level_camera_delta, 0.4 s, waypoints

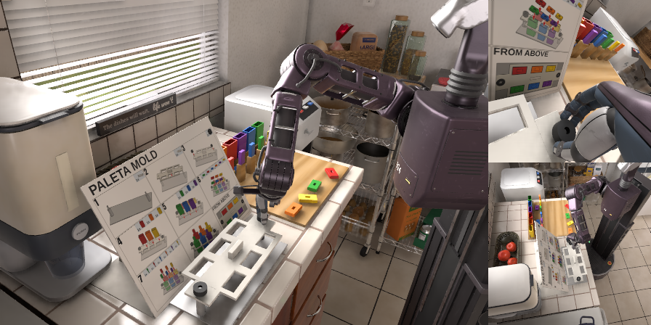R 65 564 755, 0 100 0, -2 0 100, 25, tips 10 19 104, 20 57 105, 4 56 105, -8 34 49, -18 34 44. Base. Camera 643, 2 48 88, 100 -3 0

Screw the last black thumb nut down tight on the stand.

R499500500500439500506t501498500i500503500m500504500r500501500l501500500 B500500500
